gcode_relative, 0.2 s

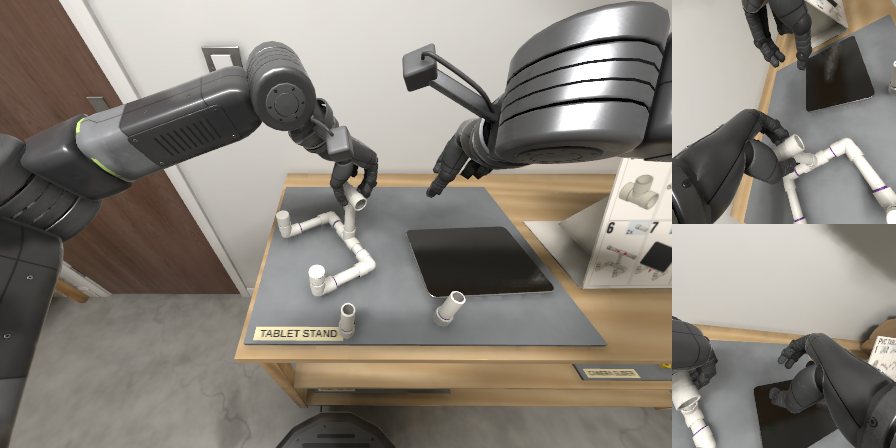R 480 -168 202, 30 12 -95, 83 -53 19, 39, tips 15 20 124, 23 74 125, 7 74 125, -10 40 66, -21 39 60. L 506 -31 144, 4 2 -100, -51 86 0, 18, tips 15 -29 124, 24 -62 125, 6 -63 126, -10 -43 56, -22 -42 51. Base. Head 0 35. Camera 168 -1 409, 71 0 -71, 0 -100 0

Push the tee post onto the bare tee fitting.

T1 G91 G1 X-0.5 Y0.2 Z0.3
T2 G91 G1 X-0.4 Y-0.1 Z-8.3 A0.0 B0.0 C0.0 S2.7
T2 M100 (thumb) 0.0 -1.9 -0.5
T2 M100 (index) 0.0 1.0 -0.1
T2 M100 (middle) -0.5 1.0 -0.5
